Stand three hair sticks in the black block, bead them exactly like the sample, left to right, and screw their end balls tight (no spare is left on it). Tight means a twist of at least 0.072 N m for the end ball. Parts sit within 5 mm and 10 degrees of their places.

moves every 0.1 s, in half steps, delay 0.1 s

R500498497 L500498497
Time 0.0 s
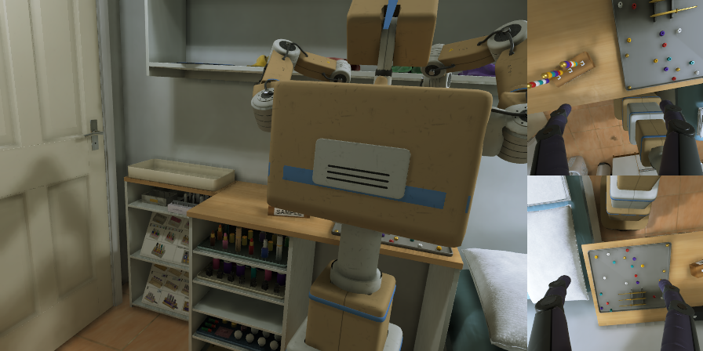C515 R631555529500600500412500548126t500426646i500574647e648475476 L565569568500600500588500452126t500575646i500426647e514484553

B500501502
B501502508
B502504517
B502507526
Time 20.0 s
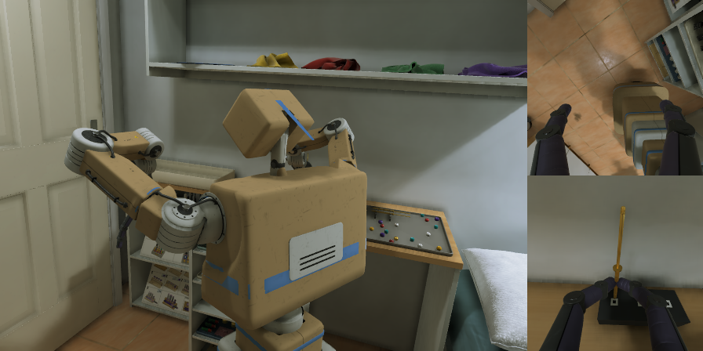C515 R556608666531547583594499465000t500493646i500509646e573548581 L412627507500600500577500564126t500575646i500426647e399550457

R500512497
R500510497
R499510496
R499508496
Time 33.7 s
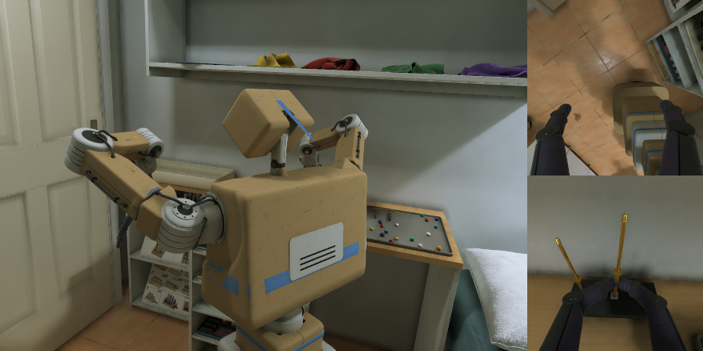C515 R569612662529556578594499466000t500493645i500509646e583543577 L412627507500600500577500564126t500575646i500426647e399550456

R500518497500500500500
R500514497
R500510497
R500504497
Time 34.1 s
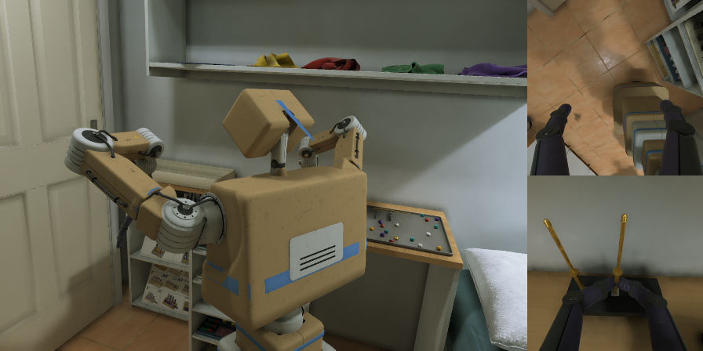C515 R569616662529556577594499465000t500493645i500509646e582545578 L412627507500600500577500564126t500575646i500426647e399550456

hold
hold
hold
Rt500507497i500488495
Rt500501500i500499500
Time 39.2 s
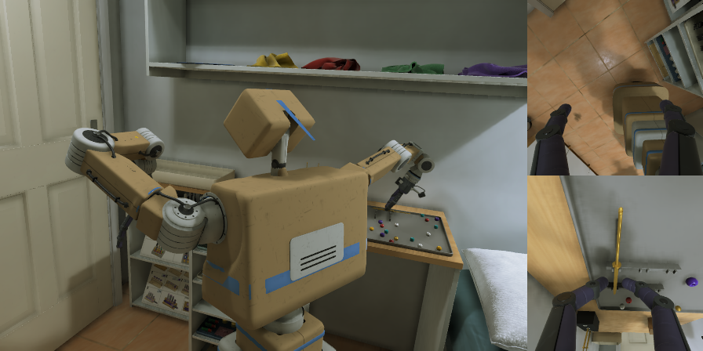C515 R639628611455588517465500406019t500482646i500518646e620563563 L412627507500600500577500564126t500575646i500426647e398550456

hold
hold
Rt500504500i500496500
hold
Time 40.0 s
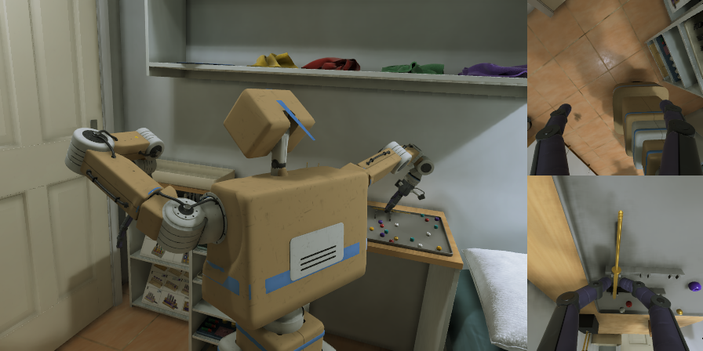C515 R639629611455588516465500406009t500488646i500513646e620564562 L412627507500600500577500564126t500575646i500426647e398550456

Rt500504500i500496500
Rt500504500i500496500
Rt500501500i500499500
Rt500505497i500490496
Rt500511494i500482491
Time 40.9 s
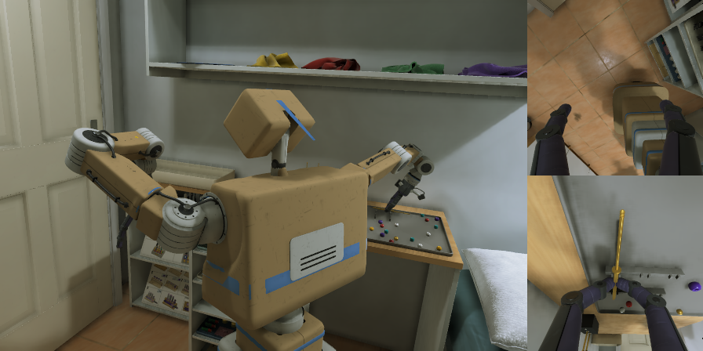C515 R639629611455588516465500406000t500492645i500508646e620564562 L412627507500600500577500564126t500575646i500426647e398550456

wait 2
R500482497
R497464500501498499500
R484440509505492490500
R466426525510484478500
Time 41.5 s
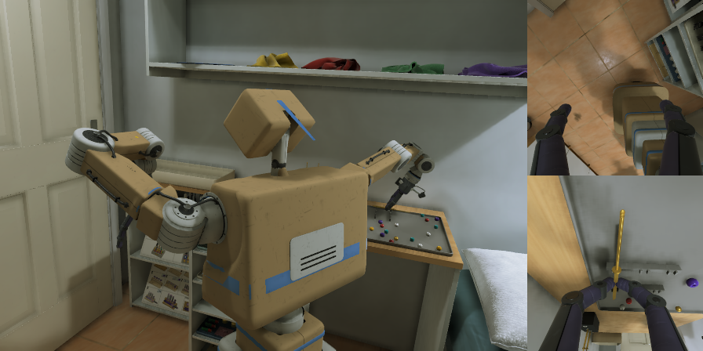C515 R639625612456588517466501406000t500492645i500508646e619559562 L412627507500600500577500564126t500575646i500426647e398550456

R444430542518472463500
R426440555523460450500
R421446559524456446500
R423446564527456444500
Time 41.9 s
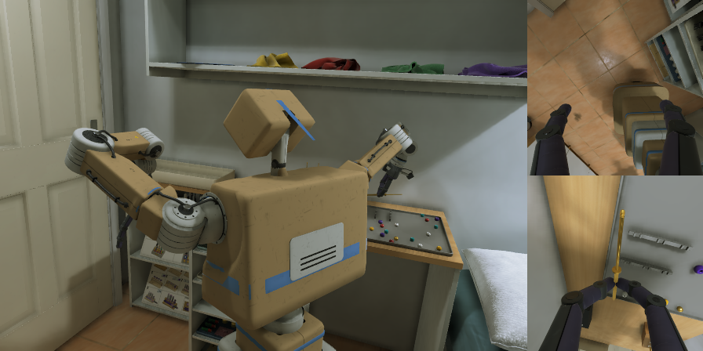C515 R627612622478595521491519402000t500492645i500508646e615544555 L412627507500600500577500564126t500575646i500426647e399550457

R421446565527456444500
R420448563527456444500
R421450562527456446500
R421452562527458446500
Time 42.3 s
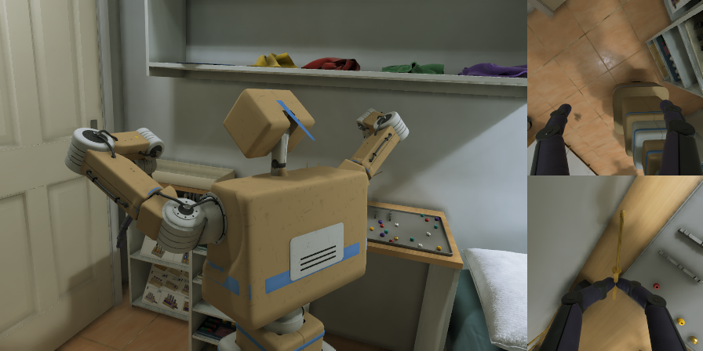C515 R611602636509593537533532411000t500492645i500508646e606534554 L412627507500600500577500564126t500575646i500426647e399550457

R423454561526458448500e445476522
R423458561526458450500e456494531
R424464562526458450500e461506537
R429476558526458448500e468516542
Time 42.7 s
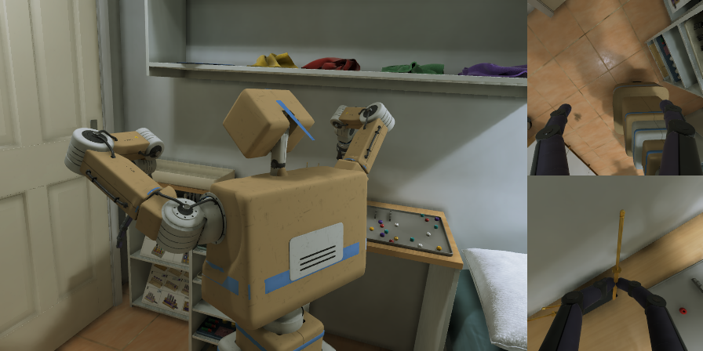C515 R595592650527577558569527433000t500492645i500508646e596531560 L412627507500600500577500564126t500575646i500426647e399550457

R445506544527456444500e492532539
R463536528527456444500e507536532
R479556513521466460500
R491562502513482478500
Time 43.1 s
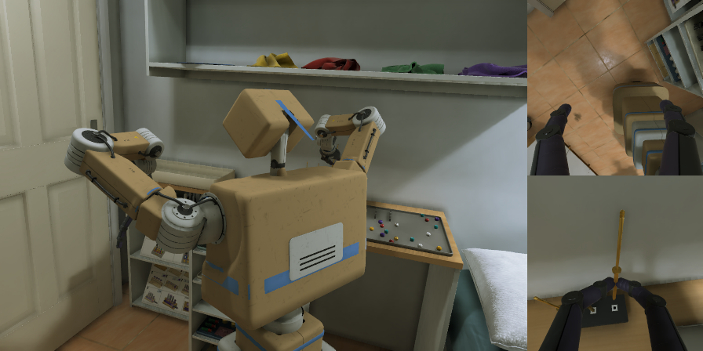C515 R585595659531553579592504461000t500492645i500508646e595537566 L412627507500600500577500564126t500575646i500426647e399550457

R499548499
R500528497
R500510497
R502504496
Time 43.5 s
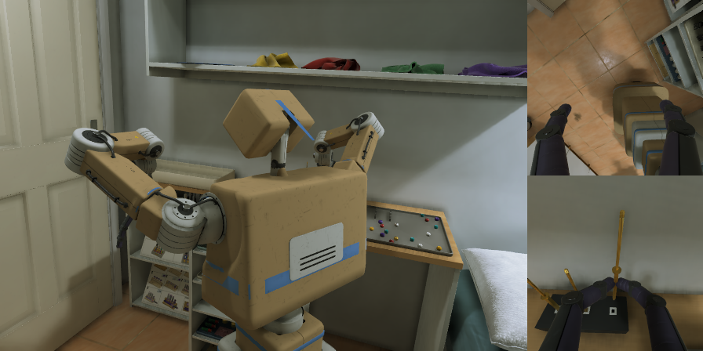C515 R584604660530548582594500465000t500492645i500508646e595540569 L412627507500600500577500564126t500575646i500426647e399550456

R500498497500498500500
hold
hold
hold
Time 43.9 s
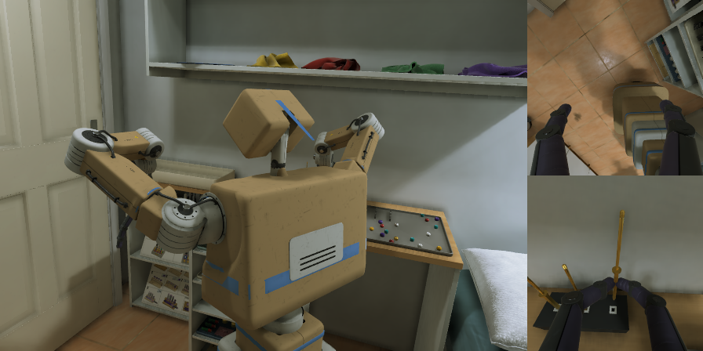C515 R584605660530548582594500466000t500492645i500508646e595540569 L412627507500600500577500564126t500575646i500426647e399550456

hold
R498498489
R494502481
R493506483
R494510487
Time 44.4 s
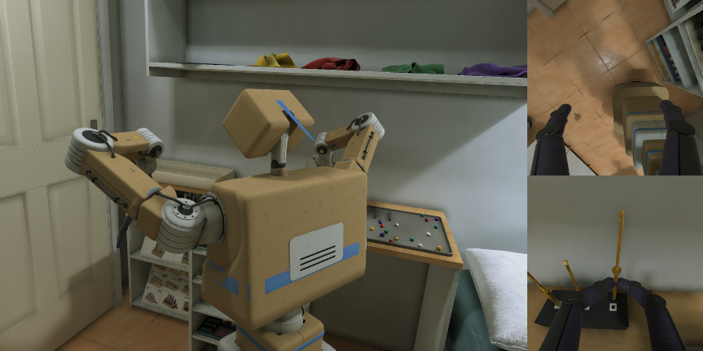C515 R583606658530548583594500466000t500492645i500508646e595540569 L412627507500600500577500564126t500575646i500426647e399550456

R499512493
R499512496
R500512497
R500510497
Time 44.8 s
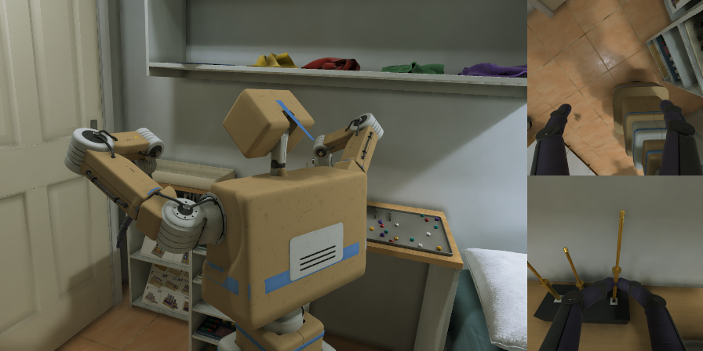C515 R582609657530548582594500466000t500492645i500508646e594541571 L412627507500600500577500564126t500575646i500426647e399550457

R502510496
R500508497
R500504497
hold
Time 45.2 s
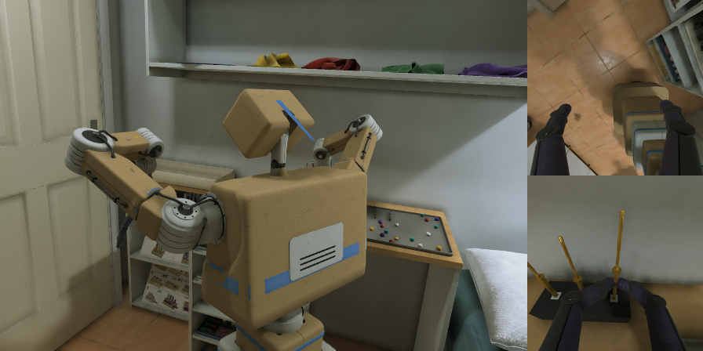C515 R583612657530548582594500466000t500492645i500508646e594542572 L412627507500600500577500564126t500575646i500426647e399550456

hold
hold
R500502497501500499500
R499510499
R499516499
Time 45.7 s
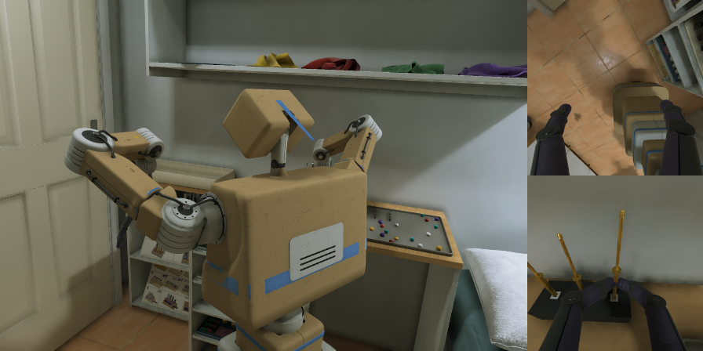C515 R583613657530548583594499466000t500492645i500508646e594543572 L412627507500600500577500564126t500575646i500426647e399550456

R500516497
R500514497
R499510496
hold
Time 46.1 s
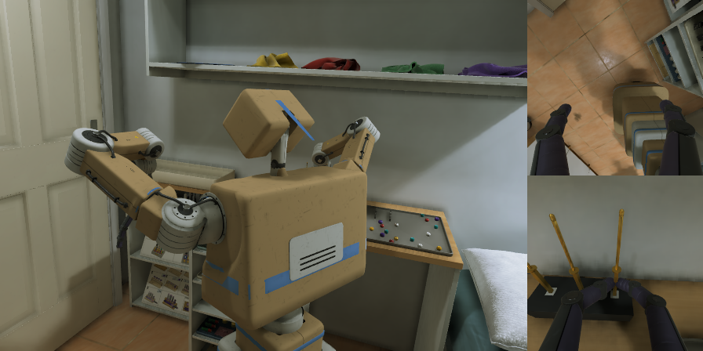C515 R582617657530548583594499466000t500492645i500508646e593545574 L412627507500600500577500564126t500575646i500426647e399550456

R500498497
hold
hold
hold
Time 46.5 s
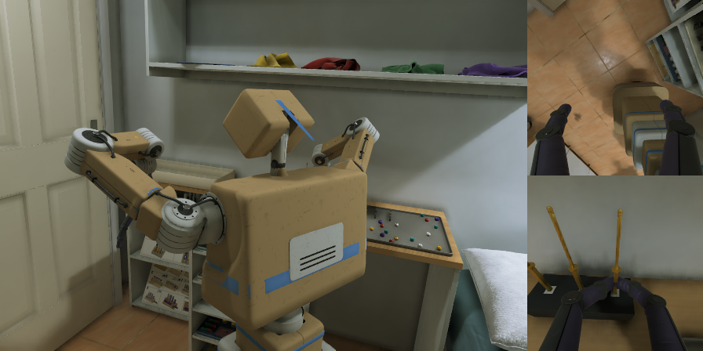C515 R582617657530548583594499466000t500492645i500508646e593545574 L412627507500600500577500564126t500575646i500426647e399550456

Rt500507497i500489495
Rt500499500i500499500
Rt500498500i500502500
Rt500496500i500504500
Rt500492500i500508500
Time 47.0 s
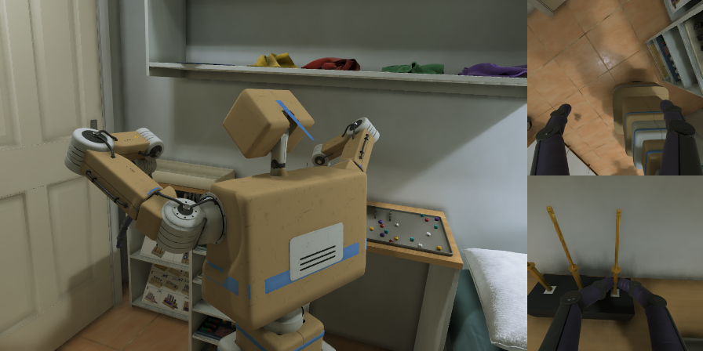C515 R582617657530548583594499466004t500490646i500510646e593545574 L412627507500600500577500564126t500575646i500426647e399550457

Rt500492500i500508500
Ri500505500
hold
R499490493
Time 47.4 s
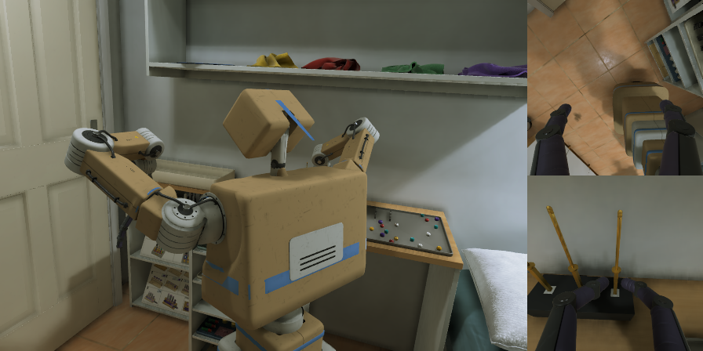C515 R582617657530548583594499466019t500482646i500517646e593545574 L412627507500600500577500564126t500575646i500426647e399550457

R495480486
R492462473504502504500
R490440458506506513500
R490424450515516532500
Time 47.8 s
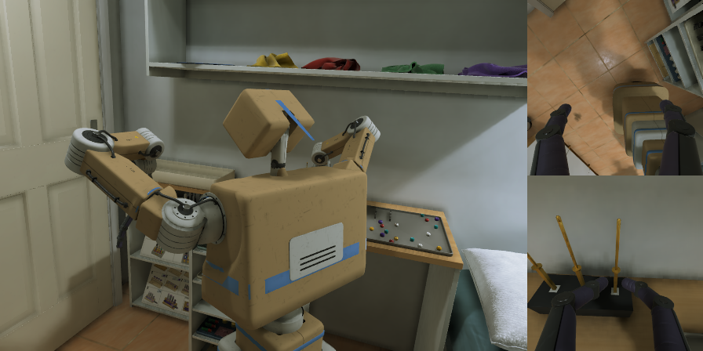C515 R581612654530547583594502465020t500481646i500517646e594541570 L412627508500600500577500564126t500575646i500426647e399550456

R496416447526530560500
R500418452534536577500
R503420452535538581500e516462451
R502434460530532567500e497458457
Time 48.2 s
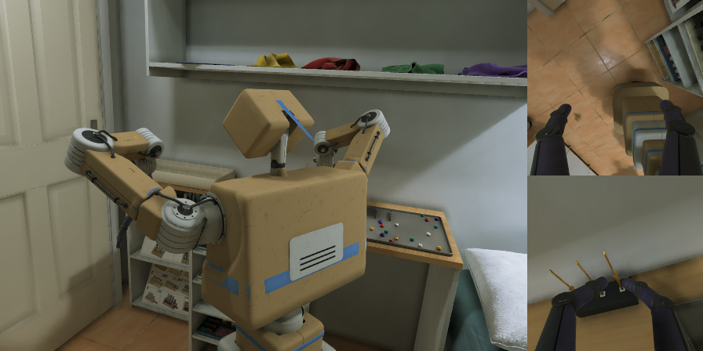C515 R580596643526543586574548453020t500481646i500518646e601534560 L412627507500600500577500564126t500575646i500426647e399550457

R502452472521524545500e492470473
R501472483511514528500e495486486
R500486492505506512500
hold
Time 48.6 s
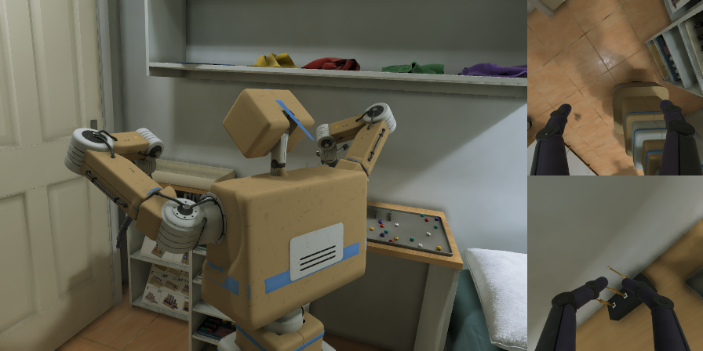C515 R580588639526540588549573452020t500481646i500517646e601530555 L412627507500600500577500564126t500575646i500426647e399550457

hold
R500496497500500500500
Rt500497502i500503502
Rt500484505i500517505
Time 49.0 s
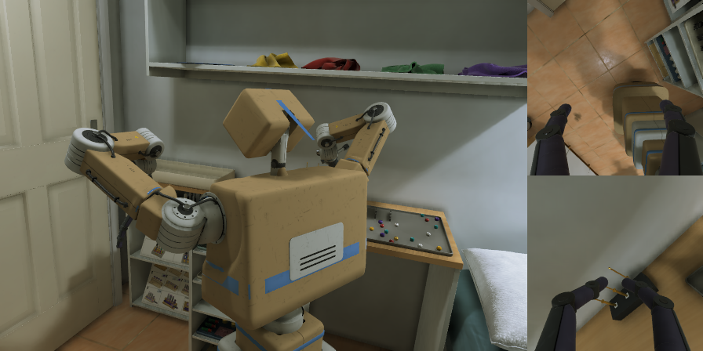C515 R580588639526540588549573452021t500481646i500518646e601530555 L412627507500600500577500564126t500575646i500426647e399550457

Rt500468505i500535505
Rt500454500i500544500
Rt500460496i500541496
Rt500478496i500526495
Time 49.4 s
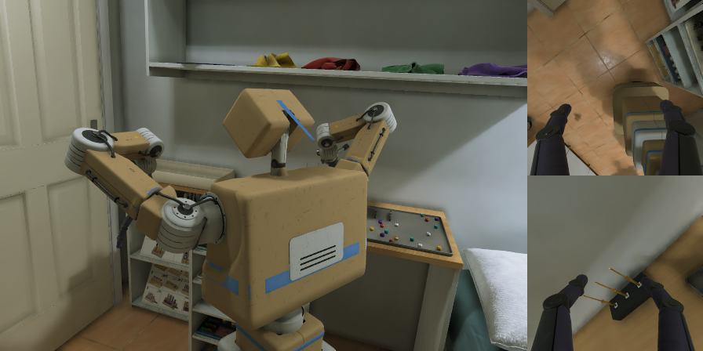C515 R580588639526540588549573452110t500435649i500561650e601530555 L412627507500600500577500564126t500575646i500426647e399550457

Rt500489496
Rt500496498
hold
R500492497t500500499 L500494497
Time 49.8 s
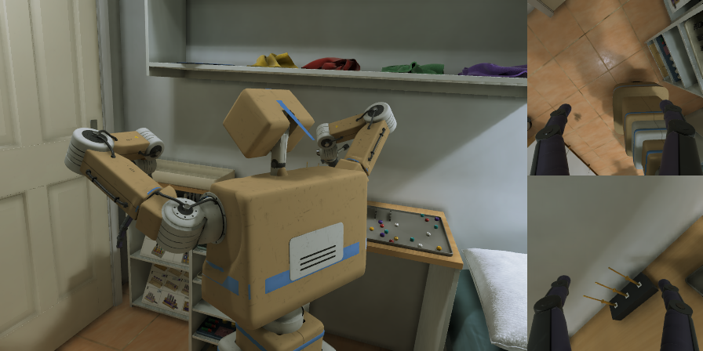C515 R580588639526540588549573452126t500425646i500574647e601530555 L412627507500600500577500564126t500575646i500426647e399550457

R500480497t500501500e498488504 L500482497e504486502
R502464496e500472506 L500466497e506468500
R502450496501500501500e500460503 L500452497e506456500
R500440497e500456500 L500444497e508452500
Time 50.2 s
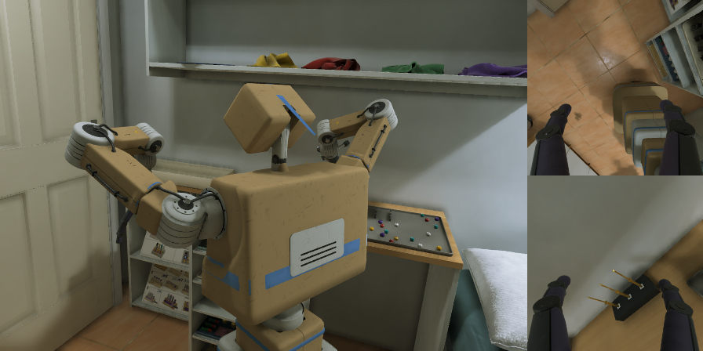C515 R581582638526540588548574452126t500426646i500574647e602525555 L412621507500600500577500564126t500575646i500426647e400544456

R500442497e499456501 L500444497e508452500
R500450497e496456504 L500450497e506456500
R499452499e494456505 L500454497e506458500
R499454499e494458505 L500456497e504458502
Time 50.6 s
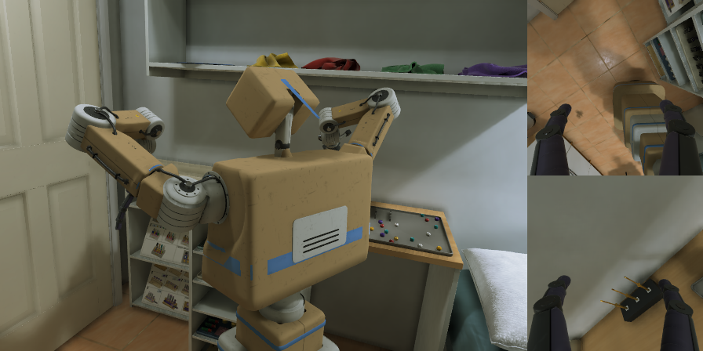C515 R581571639526540588548574452126t500426646i500574647e602516555 L412610507500600500577500564126t500575646i500426647e401534456

R500454497e496458504 L500456497e504458502
R500454497e496458504 L501458499e505460503
R499462496e494460508 L500466497e503464503
R499476496e492468512 L500476497e501474504
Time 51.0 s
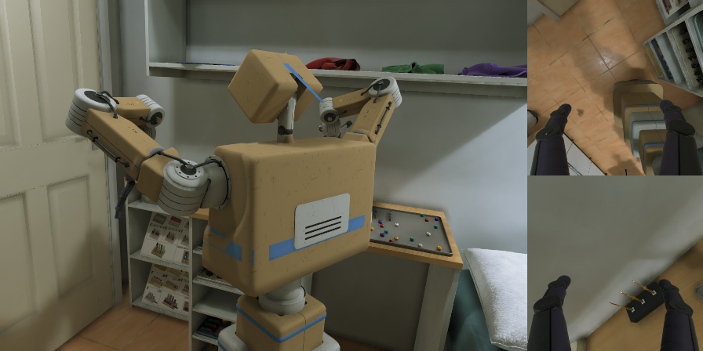C515 R580562639526540588548574453126t500426646i500574647e602507555 L412602507500600500577500564126t500575646i500426647e402525456

R500490497499500499500e492486509
L500498497
hold
hold
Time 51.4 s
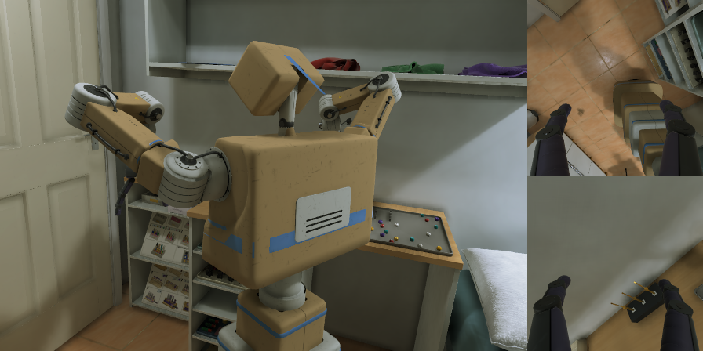C515 R580562639527540588549573452126t500426646i500574647e601505556 L412601508500600500577500564126t500575646i500426647e401524456

hold
B501501499
B507504495
B514509489
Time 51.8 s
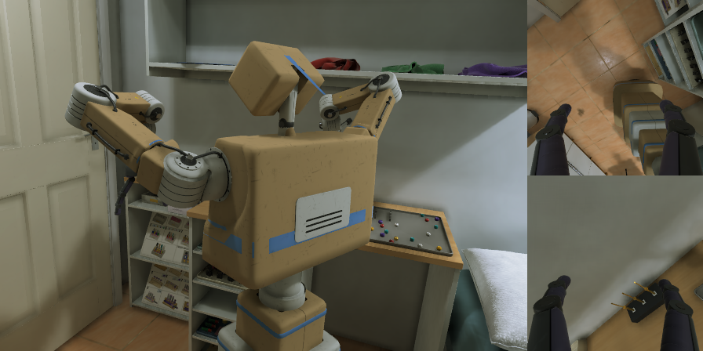C515 R581562638527540588548573452126t500426646i500574647e601505556 L412601508500600500577500564126t500575646i500426647e400524457

B522514482
B529517477
B536521472
B541524467
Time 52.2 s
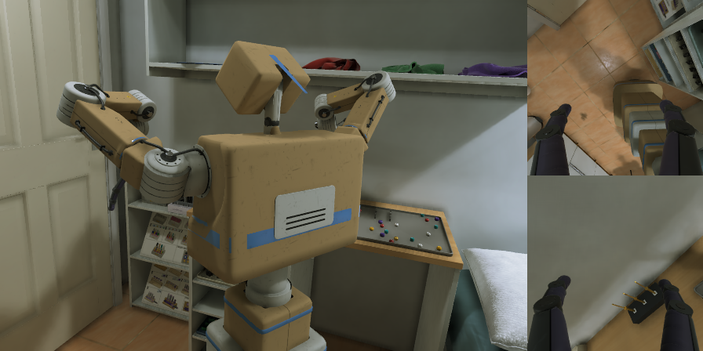C515 R579562639533540586545573449126t500426646i500574647e593505555 L402601520500600500581500559126t500575646i500426647e387524469

B544526465
B546527464
B547527463
B544525465
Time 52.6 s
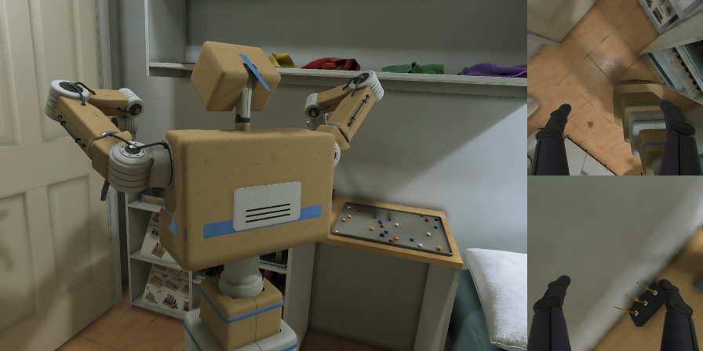C515 R576562640541540582540573444126t500426646i500574647e582505554 L387601540500600500587500550126t500575646i500426647e368524491

B540523468
B537522471
L500498497 B531518476
B523514481
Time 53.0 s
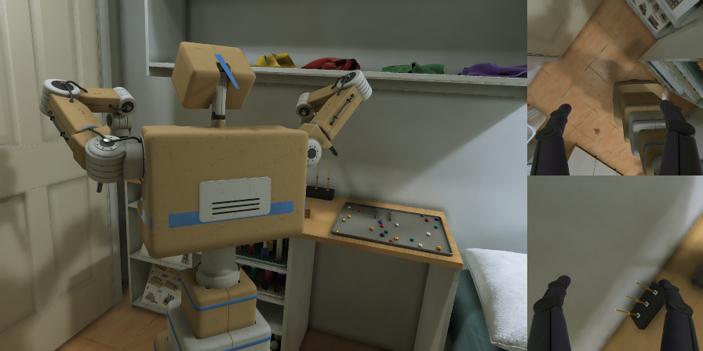C515 R574562641548540578535573441126t500426646i500574647e574505555 L378601557500600500591500542126t500575646i500426647e355524510

B515509487
B507504494
hold
hold
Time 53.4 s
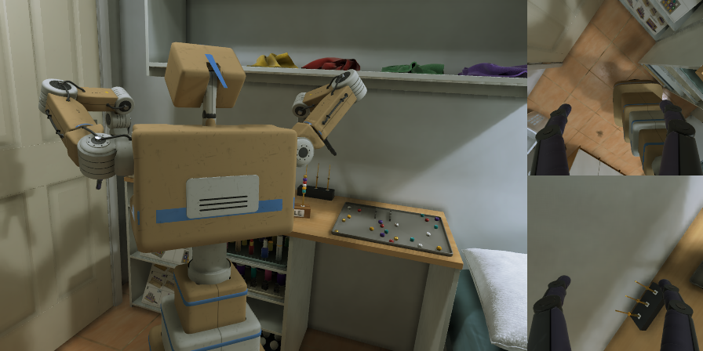C515 R574562640550540577533573440126t500426646i500574647e571505555 L376601561500600500592500540126t500575646i500426647e351524515

hold
hold
hold
hold
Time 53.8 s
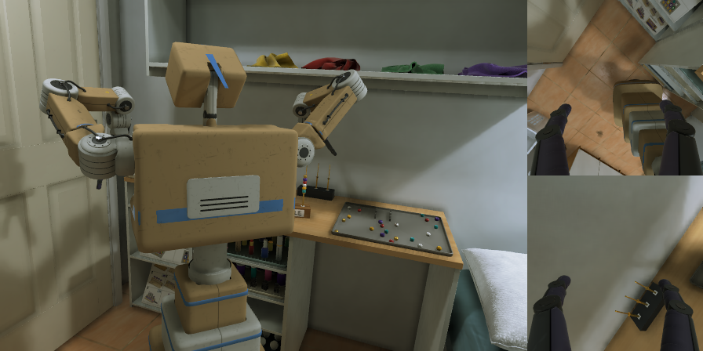C515 R574562641550540577533573440126t500426646i500574647e571505555 L376601562500600500592500540126t500575646i500426647e351524515

hold
R506504489496504501500t500511500i500490499
R515516478493508504500t500513500i500488499
R531532459487514506500t500511500i500490499e489488494
R544544444480520507500t500508500i500489500e491488492
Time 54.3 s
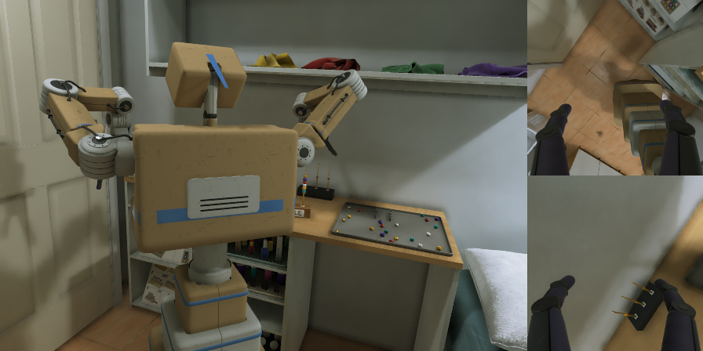C515 R577565638552544573530571437110t500437646i500563647e571504554 L376601562500600500592500540126t500575646i500426647e351524515

R552552435474526510500t500506500i500488500e503498495
R555558432472528511500t500505500i500488500e511508498
R558562430472528511500t500505500i500488500e501500499
R555560430472528511500t500507500i500488494e501500499
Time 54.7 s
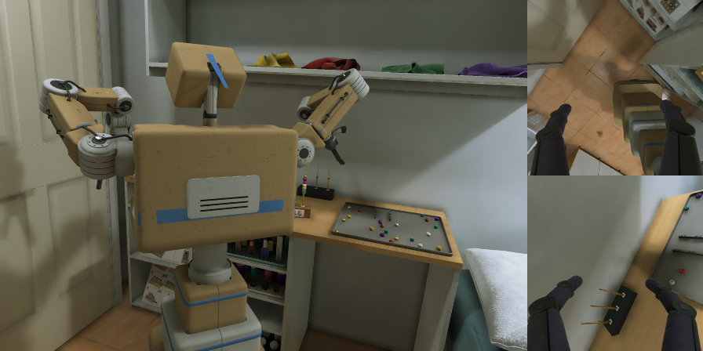C515 R588577624560559554512560421089t500444646i500550647e572505552 L376601561500600500592500540126t500575646i500426647e351524515

R555558430472528511500t500508500i500488490e511510503
R556558431472526511500t500508500i500487485
R558560430472528511500t500508496i500489489
R557560428472528511500t500508493i500489493e505514514
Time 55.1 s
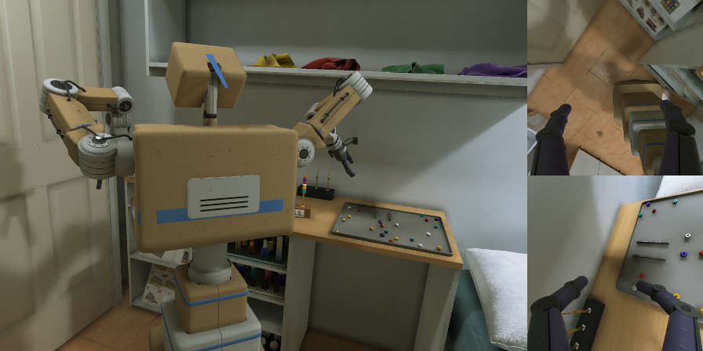C515 R600591610562573529492543410063t500454646i500533634e577508552 L376601562500600500592500540126t500575646i500426647e351524515

R555558430472528511500t500508490i500490498e500512518
R555556432474526510500t500512487i500495499
R556558431474526510500t500511491i500495500
R556560431472526511500t500508494
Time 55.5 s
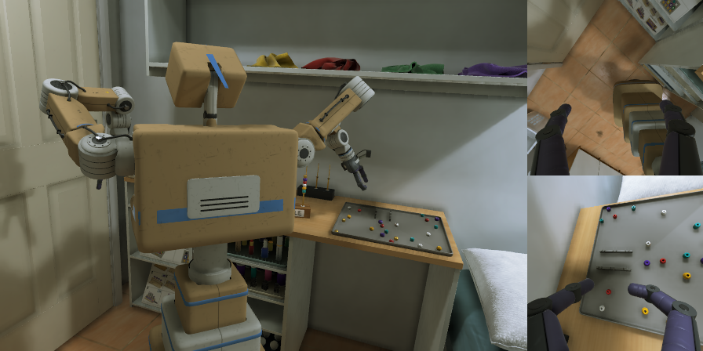C515 R612605595559580502471524407040t500467633i500524630e579513555 L376601562500600500592500540126t500575646i500426647e351524515

R553562434475526511500t500505498
R549564438478522509500t500505499
R538562450481518506500t500505500
R526554466487514503500t500505500i500498499
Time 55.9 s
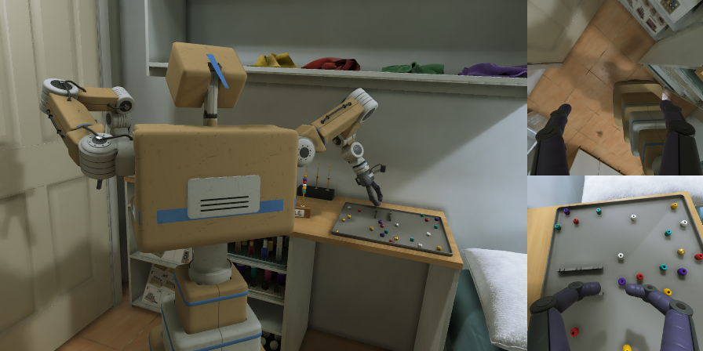C515 R623619581551583477454505412030t500475630i500521631e584524560 L376601562500600500592500540126t500575646i500426647e351524515

R511538482t500505499i500495498
R502520493t500499500i500498500
R497508497500500500500t500500501i500502501
Rt500499501
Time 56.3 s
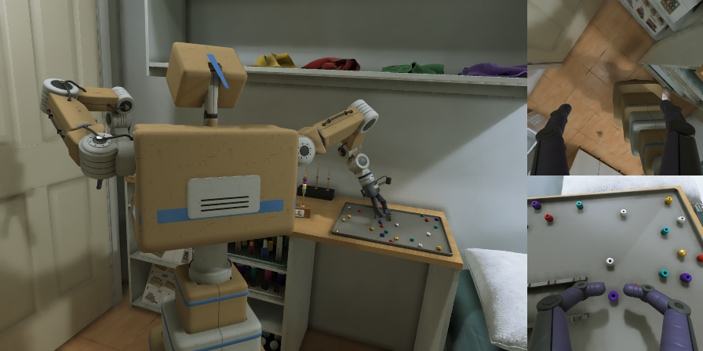C515 R626626578549582472449500414023t500478629i500518630e585529562 L376601562500600500592500540126t500575646i500426647e351524515

R499500499
hold
hold
hold
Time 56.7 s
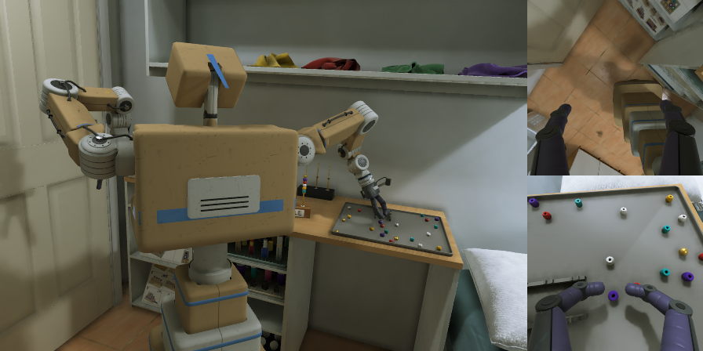C515 R625627578549583471449500414026t500478630i500521631e585530562 L376601562500600500592500540126t500575646i500426647e351524515

R496496498
R496498501
R494502502
R494508502
R494514502
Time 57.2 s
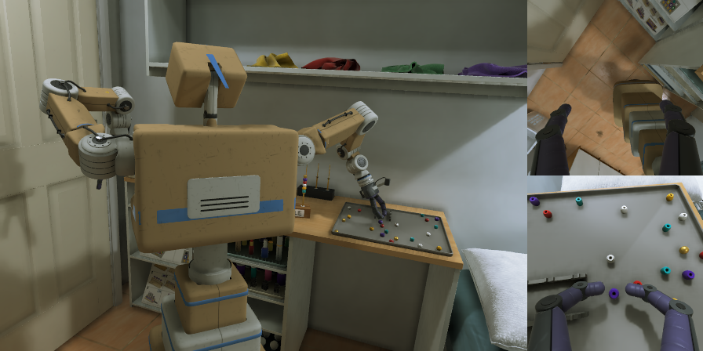C515 R625628579549583471449500414026t500478630i500521631e585531563 L376601562500600500592500540126t500575646i500426647e351524515

R494518502
R496518501
R499516499
R499512496
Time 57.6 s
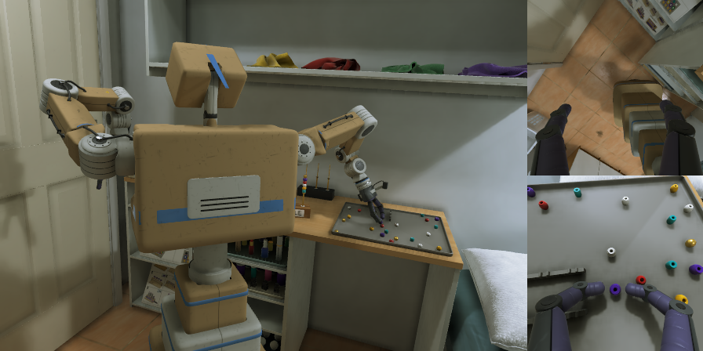C515 R624632580549582471449500414026t500478630i500521631e586535564 L376601562500600500592500540126t500575646i500426647e351524515

R499506496
R499502499
R499500499
hold
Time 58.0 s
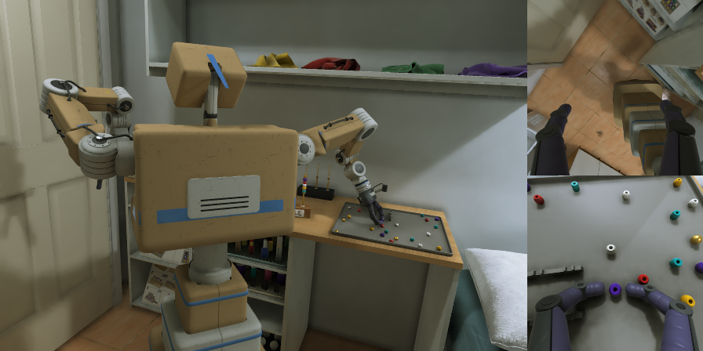C515 R624634580549582471449500414026t500479630i500521630e586536564 L376601561500600500592500540126t500575646i500426647e351524515

hold
R500496497
R499492496t500506500i500495500
hold
Ri500495500
